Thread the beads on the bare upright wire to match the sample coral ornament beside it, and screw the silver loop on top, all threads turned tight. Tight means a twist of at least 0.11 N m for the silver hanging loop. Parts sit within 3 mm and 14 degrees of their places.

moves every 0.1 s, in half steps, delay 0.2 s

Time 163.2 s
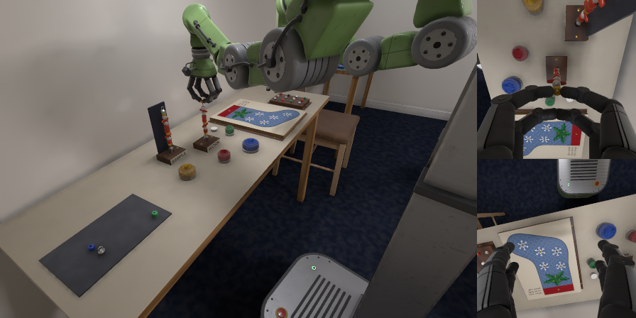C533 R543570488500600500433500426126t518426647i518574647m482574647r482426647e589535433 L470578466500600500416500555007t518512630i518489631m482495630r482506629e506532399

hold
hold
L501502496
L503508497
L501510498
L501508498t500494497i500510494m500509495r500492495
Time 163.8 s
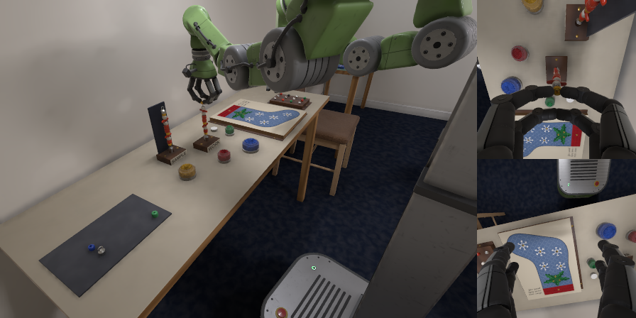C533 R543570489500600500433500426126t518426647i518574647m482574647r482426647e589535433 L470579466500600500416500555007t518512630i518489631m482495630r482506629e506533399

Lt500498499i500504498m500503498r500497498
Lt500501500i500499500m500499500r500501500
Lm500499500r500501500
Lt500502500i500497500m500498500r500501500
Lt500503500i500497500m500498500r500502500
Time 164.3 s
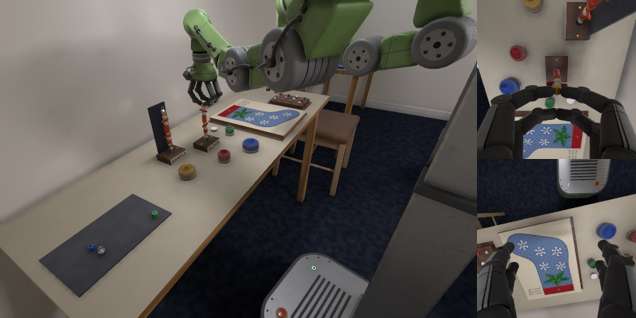C533 R543570489500600500433500426126t518426647i518574647m482574647r482426647e589535433 L470580466500600500416500555008t518513630i518488631m482494630r482507630e506533399

Lt500506500i500494500m500493500r500507500
Lt500508500i500491500m500487500r500512500
Lt500505500i500494500r500511501
hold
Lm500496500
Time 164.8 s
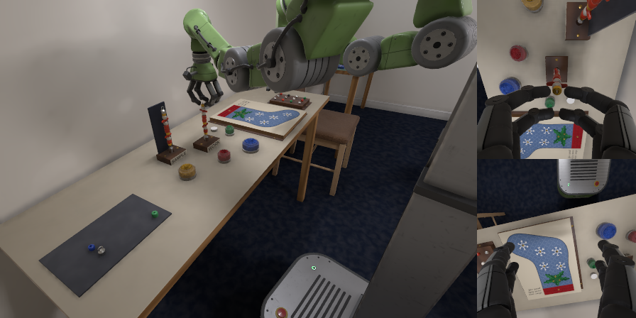C533 R543570489500600500433500426126t518426647i518574647m482574647r482426647e589535433 L470581466500600500416500555024t518520631i518481631m482485630r482516630e506533399

hold
hold
hold
L499480492
L499464483
L492468457500504500500
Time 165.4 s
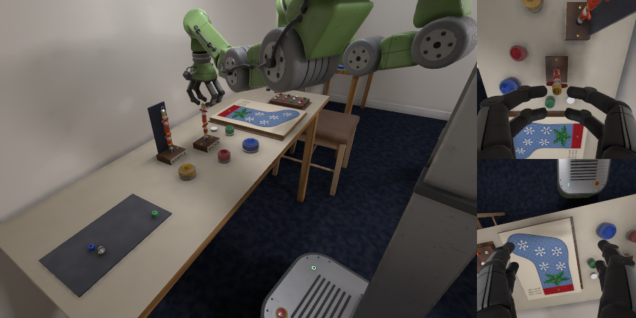C533 R543570489500600500433500426126t518426647i518574647m482574647r482426647e589535433 L470579466500600500416500555026t518521630i518479631m482479630r482521631e506533399

L487484426498508499500
L481504402498510499500
L479516390500510500500
L475526384500512500500
L473528387497512500500
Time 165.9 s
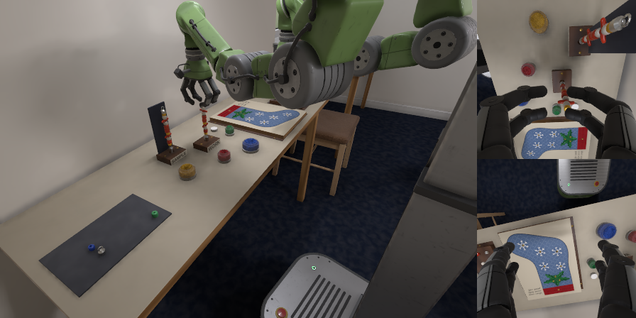C533 R543570488500600500433500426126t518426647i518574647m482574647r482426647e589535433 L466577447500600501420499560026t518521630i518479631m482479630r482521631e508538385

L469530389497512500500
L466530389497512500500
L465530391498512499500
L463530392498510499500
L459530394497510500500
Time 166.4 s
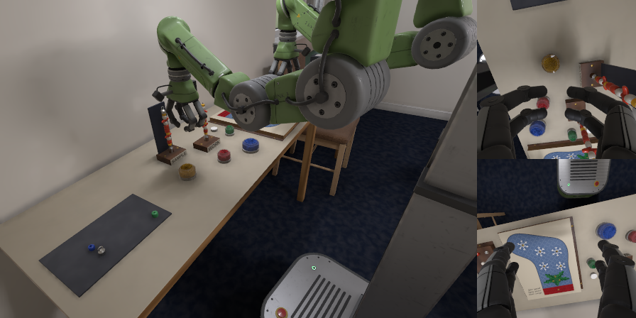C533 R543570488500600500433500426126t518426647i518574647m482574647r482426647e589535433 L459583421500600501426499567026t518521630i518479631m482479630r482521631e511543370

L455532396499512502500
L454532397499512502500
L457530397499510502500
L457530397499510502500e498502469
L457530397499512502500
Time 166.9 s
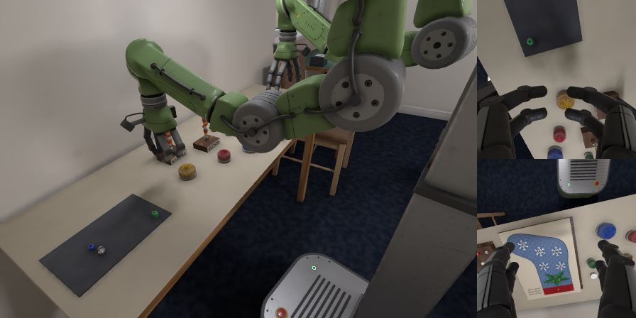C533 R543570488500600500433500426126t518426647i518574647m482574647r482426647e589535433 L447592394500600501433500574026t518521630i518479631m482479630r482521631e513547358

L457530397499512502500
L457532397500510500500
L455530399499510502500
L455530399499512502500
L457528403499512502500
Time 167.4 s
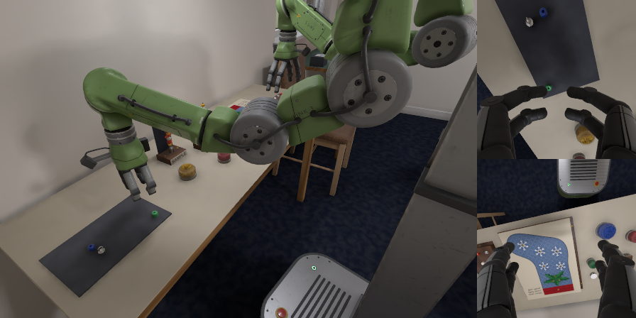C533 R543570488500600500433500426126t518426647i518574647m482574647r482426647e589535433 L434601365500600501442499581026t518521630i518479631m482479630r482521631e509549349

L462526409499510502500
L469528426499510502500
L477528446499510502500
L489524470499508502500
L498518487
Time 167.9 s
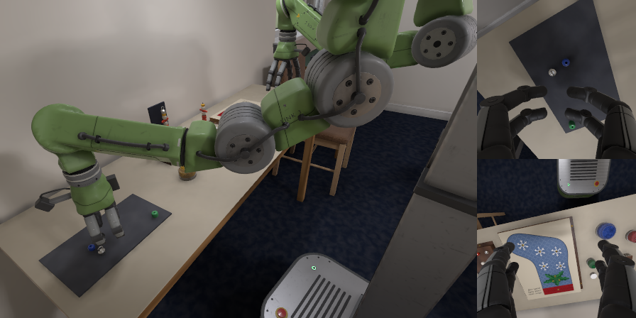C533 R543570488500600500433500426126t518426647i518574647m482574647r482426647e589535433 L425608345501600501449500586026t518521630i518479631m482479630r482521631e503548344

L500508497
hold
hold
hold
hold
hold
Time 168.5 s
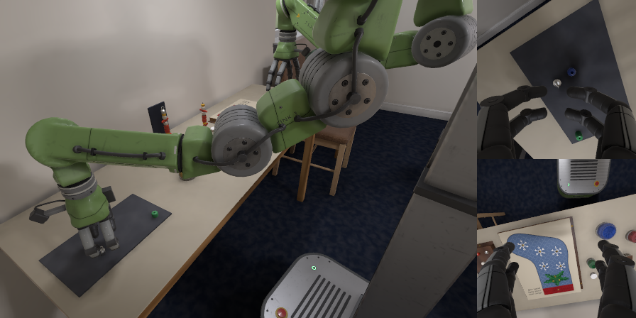C533 R543570488500600500433500426126t518426647i518574647m482574647r482426647e589535433 L424611342500600500452500587026t518521630i518479631m482479630r482521631e501549343

L503498503
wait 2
L503498500
hold
L503500500
L503510500
L503524500
L501536498
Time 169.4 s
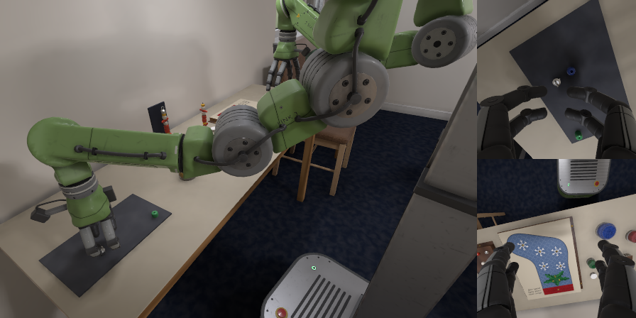C533 R543570488500600500433500426126t518426647i518574647m482574647r482426647e589535433 L424611343500600500451500587026t518521630i518479631m482479630r482521631e501549343

L501542498
L503534500
L502520501
hold
hold
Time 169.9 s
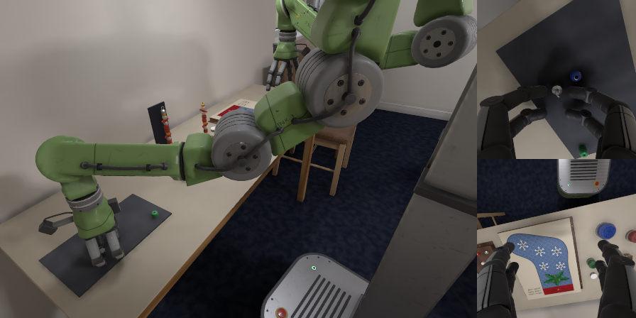C533 R542570488500600500433500426126t518426647i518574647m482574647r482426647e589535433 L424621343500600500451500587026t518521630i518479631m482479630r482521631e501552343

Lt500496500i500502500m500502500r500497500
Lt500494500i500505500m500505500r500495500
hold
Lt500497500i500505500m500505500r500495500
Lt500498500i500505500m500505500r500495500
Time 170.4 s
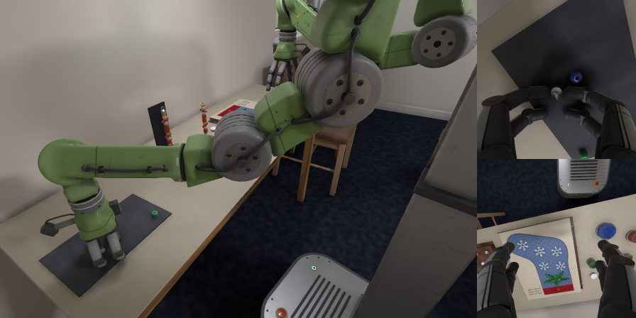C533 R543570488500600500433500426126t518426647i518574647m482574647r482426647e589535433 L424621343500600500451500587019t518517630i518482630m482482630r482517630e501552343

Lt500498500i500505500m500505500r500495500
Lt500497500i500505500m500505500r500495500
Lt500502500i500499500m500505500r500495500
Lm500505500r500495500
Lm500505500r500495500
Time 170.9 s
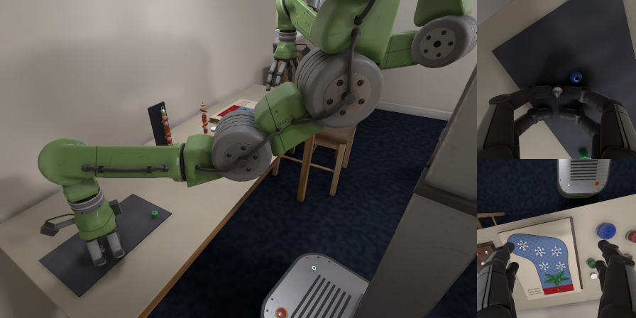C533 R543570488500600500433500426126t518426647i518574647m482574647r482426647e589535433 L424621343500600500451500587011t518514631i518487631m482489630r482511630e501552343

Lm500505500r500496500
Lt500497499i500503499m500501499r500498499
Lt500494498i500506497m500504497r500496497
Lt500494498i500508497m500505496r500494496
Lm500506497
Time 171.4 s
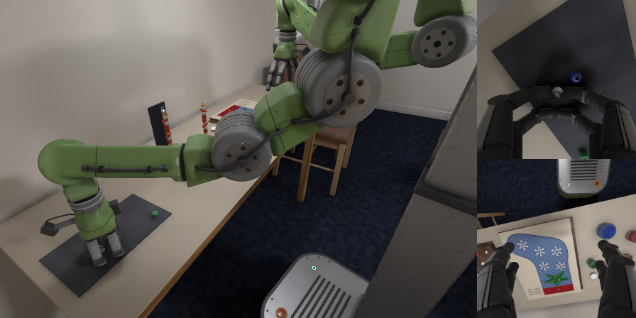C533 R543570488500600500433500426126t518426647i518574647m482574647r482426647e589535433 L424621343500600500451500587011t518514630i518487630m482493630r482506630e501552343

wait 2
Lt500496498
L503488500
L503472500
L505450504500498500500
L510432513500494500500
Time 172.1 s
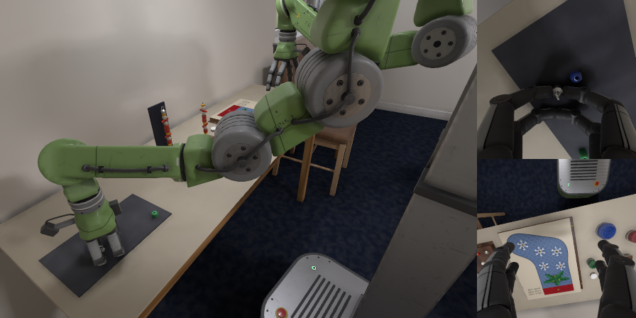C533 R542570488500600500433500426126t518426647i518574647m482574647r482426647e589535433 L424620343500600500451500587010t518514630i518488630m482494630r482506630e501551343

L518430537500490500500
L534448568500488500500
L543462592498490499500
L546470600498490499500
L546474600501490498500
